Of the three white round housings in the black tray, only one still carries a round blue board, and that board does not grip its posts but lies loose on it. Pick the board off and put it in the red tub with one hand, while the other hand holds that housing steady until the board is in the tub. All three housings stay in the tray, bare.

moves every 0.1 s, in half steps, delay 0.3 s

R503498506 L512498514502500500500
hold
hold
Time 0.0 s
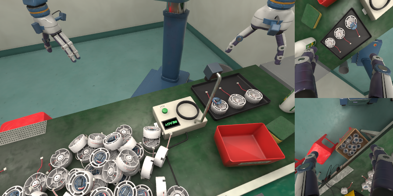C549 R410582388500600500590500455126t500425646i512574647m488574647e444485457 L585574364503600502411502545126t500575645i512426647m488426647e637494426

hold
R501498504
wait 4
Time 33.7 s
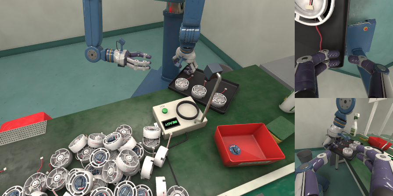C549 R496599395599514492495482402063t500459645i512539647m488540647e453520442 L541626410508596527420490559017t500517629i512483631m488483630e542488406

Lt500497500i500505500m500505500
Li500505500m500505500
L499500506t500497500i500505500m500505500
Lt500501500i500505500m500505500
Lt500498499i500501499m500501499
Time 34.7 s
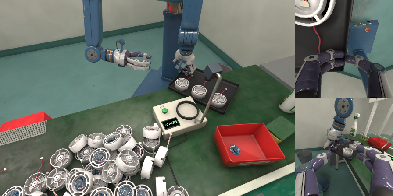C549 R496599395599514492495482402063t500459645i512539647m488540647e453520442 L542628410508596526418492556000t500510628i512494629m488494629e541490405

L514496498500472500500m500510495
L521498495500468500500m500511494
L529498494500466500500
L540498489500466498500
L546498486502468498500
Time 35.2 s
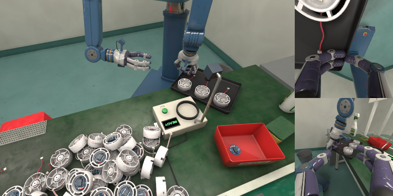C549 R496599395599514492495482402063t500459645i512539647m488540647e453520442 L544628409503596528408491539000t500510629i512496629m488492631e549490402

L549496480502466498500
L545496476500466498500
L539496467498466498500t500488492i500506497m500511493
L530494457498468498500
L519494446498470498500
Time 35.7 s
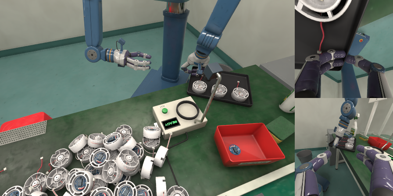C549 R496599395599514492495482402063t500459645i512539647m488540647e453520442 L554628403492595529401490506000t500510629i512496629m488492631e579493395

L508494438498476498500
L496494435498484498500
L486496436
L483496443496498499500
L486498452496496499500
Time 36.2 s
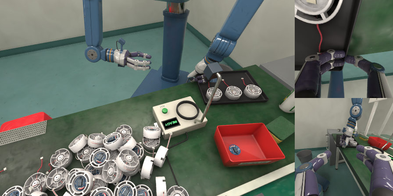C549 R496599395599514492495482402063t500459645i512539647m488540647e453520442 L555628389487596525402491483000t500510629i512495630m488493630e587495395

L491498459498494502500
L494498467498494502500
L497498475498496500500
L500498484500496500500t500491494i500507496m500506496
L503498492t500497498i500503499m500502499
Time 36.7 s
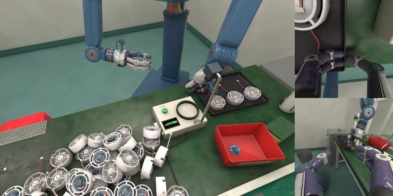C549 R496599395599514492495482402063t500459645i512539647m488540647e453520442 L550628374486596523403491479000t500510629i512493630m488495630e578497394

Lt500501500i500499500m500499500
Lt500503500i500497500m500497500
Lt500505500i500495500m500494500
Lt500515500i500485499m500483500
Lt500513500i500487500m500485501
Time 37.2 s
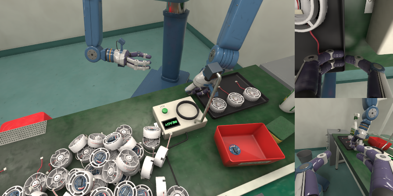C549 R496599395599514492495482402063t500459645i512539647m488540647e453520442 L549628370486596523403491477001t500511629i512492631m488494630e576498393

Lt500508500i500489500
Lt500501500i500493500m500496500
Lm500499500
Li500497501
hold
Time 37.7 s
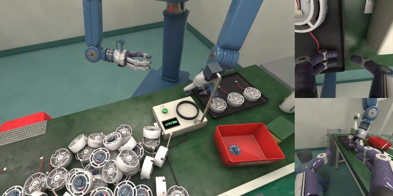C549 R496599395599514492495482402063t500459645i512539647m488540647e453520442 L549628370486596523403491477029t500524629i512478630m488478631e576498393

hold
hold
L505494505i500500501
L505480505
L505462505i500501501
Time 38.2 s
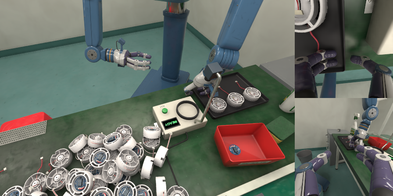C549 R496599395599514492495482402063t500459645i512539647m488540647e453520442 L549628370486596523403491477029t500523630i512476630m488478630e576498393

L507442511i500502500
L509426521
L512422536
L516430548
L518438553
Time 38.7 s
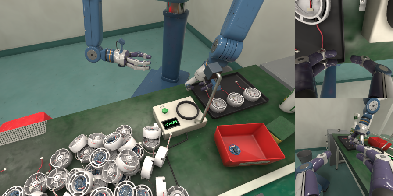C549 R496599395599514492495482402063t500459645i512539647m488540647e453520442 L550616372485596523403491477029t500523630i512477631m488478630e582489397

L516446550
L515458542
L514470532
L512484520
L511494509
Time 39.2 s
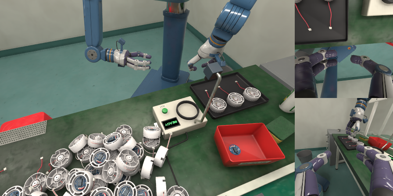C549 R496599395599514492495482402063t500459645i512539647m488540647e453520442 L551601383485596522403490477029t500523630i512477631m488478630e596478407

hold
hold
hold
hold
L511496505
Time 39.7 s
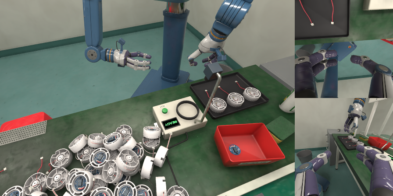C549 R496599395599514492495482402063t500459645i512539647m488540647e453520442 L552599385485596523403491477029t500523630i512477631m488478630e598477408

hold
hold
hold
hold
hold
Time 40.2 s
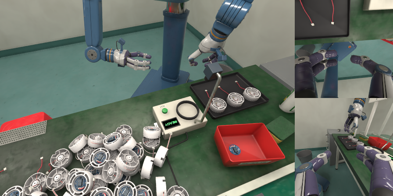C549 R496599395599514492495482402063t500459645i512539647m488540647e453520442 L552599385485596523403491477029t500523630i512477631m488478630e598477408

hold
hold
hold
hold
hold
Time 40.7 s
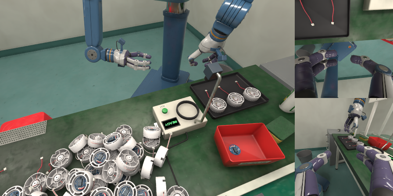C549 R496599395599514492495482402063t500459645i512539647m488540647e453520442 L552599385485596523403491477029t500523630i512477631m488478630e598477408

hold
hold
hold
hold
hold
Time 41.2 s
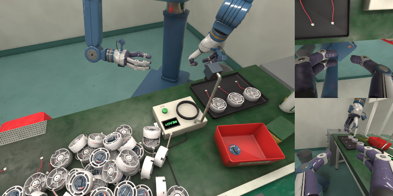C549 R496599395599514492495482402063t500459645i512539647m488540647e453520442 L552599385485596523403491477029t500523630i512477631m488478630e598477408

hold
hold
hold
hold
hold
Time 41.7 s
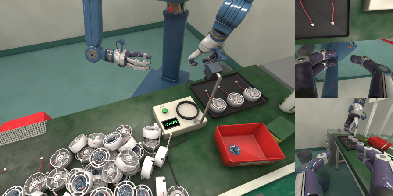C549 R496599395599514492495482402063t500459645i512539647m488540647e453520442 L552599385485596523403491477029t500523630i512477631m488478630e598477408

done
